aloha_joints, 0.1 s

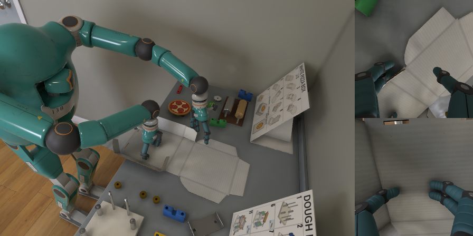R joints 92 22 -76 70 79 -82 -21, 515 30 8, 1 1 -100, 5 100 1, 56, tips 0 -36 134, 12 37 135, -12 36 135. L joints 93 36 -72 44 -91 69 -20, 693 159 57, 20 -14 -97, 66 -71 25, 81, tips 0 49 146, 12 -48 147, -12 -48 147. Torso joints 451. Base. Camera 790 -546 798, -21 70 -68, 94 34 7
[1.624, 0.623, -1.256, 0.763, -1.593, 1.207, -0.350, 0.64, 0.000, 0.049, 0.146, 0.012, -0.048, 0.147, -0.012, -0.048, 0.147, 1.605, 0.388, -1.320, 1.220, 1.382, -1.424, -0.359, 0.44, 0.000, -0.036, 0.134, 0.012, 0.037, 0.135, -0.012, 0.036, 0.135, 0.451, 0.000, 0.000, 0.000]

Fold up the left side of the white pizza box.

[1.652, 0.595, -1.264, 0.786, -1.605, 1.215, -0.290, 0.64, 0.000, 0.049, 0.146, 0.012, -0.048, 0.147, -0.012, -0.048, 0.147, 1.592, 0.387, -1.326, 1.215, 1.376, -1.411, -0.362, 0.50, 0.000, -0.042, 0.137, 0.012, 0.040, 0.136, -0.012, 0.035, 0.135, 0.451, 0.000, 0.000, 0.000]
